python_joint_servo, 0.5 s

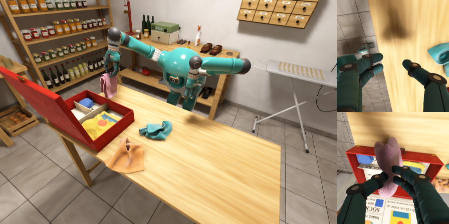R joints 148 59 -89 68 101 -99 -60, 636 -205 256, 26 -9 -96, -14 98 -13, 4, tips 0 -15 145, 12 5 147, -12 6 147. L joints 153 90 -101 114 -62 94 44, 443 262 153, -1 -1 -100, 99 -17 -1, 37, tips 0 27 146, 12 -27 146, -12 -26 147. Torso joints 330. Base. Camera 1251 550 714, -68 -37 -63, -51 86 5
right.servo_j([2.591, 1.038, -1.551, 1.183, 1.767, -1.728, -1.047])
right.gripper.move(0.004)
right.move_thumb(0.000, -0.015, 0.145)
right.move_index(0.012, 0.005, 0.147)
right.move_middle(-0.012, 0.006, 0.147)
left.servo_j([2.673, 1.565, -1.755, 1.986, -1.084, 1.632, 0.760])
left.gripper.move(0.037)
left.move_thumb(0.000, 0.027, 0.146)
left.move_index(0.012, -0.027, 0.146)
left.move_middle(-0.012, -0.026, 0.147)
torso.move(0.330)
base.move(0.000, 0.000, 0.000)

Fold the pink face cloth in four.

right.servo_j([2.592, 1.038, -1.551, 1.183, 1.767, -1.728, -1.049])
right.gripper.move(0.000)
right.move_thumb(0.000, 0.012, 0.131)
right.move_index(0.012, -0.019, 0.134)
right.move_middle(-0.012, -0.017, 0.134)
left.move_index(0.012, -0.026, 0.146)
left.move_middle(-0.012, -0.027, 0.146)
